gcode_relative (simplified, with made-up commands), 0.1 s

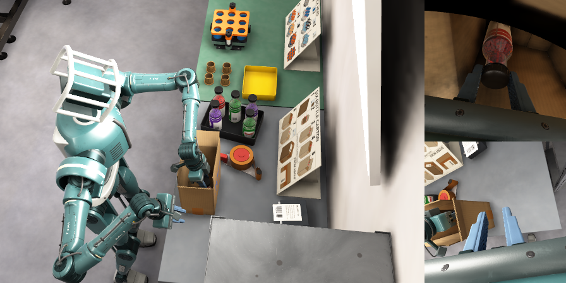R 410 -295 1222, 48 30 -82, 0 -94 -35, 24. L 457 -49 1050, 27 -3 -96, 3 100 -2, 39. Base. Camera 631 -1033 2703, -8 58 -81, 99 11 -2

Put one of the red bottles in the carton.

T2 G91 G1 X-0.3 Y-0.4 Z-0.8 A0.0 B0.0 C0.0 S0.0
